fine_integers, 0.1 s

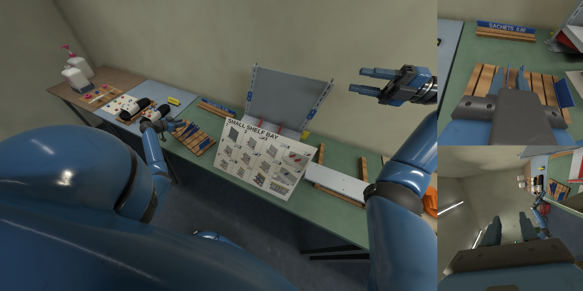R 681 -136 519, 3 100 -7, 4 -7 -100, 40. L 589 562 112, 87 -23 -43, -25 -97 1, 28. Base. Camera 96 36 746, 54 29 -79, 48 -88 0
68056,-13567,51934,-16392,-44,-544,3962,58874,56153,11206,25215,-3196,15894,2796,0,0,0

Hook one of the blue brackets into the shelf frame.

68099,-13581,51911,-16392,-40,-541,3962,60186,55688,9000,25231,-3190,15891,2796,-13,-16,-3
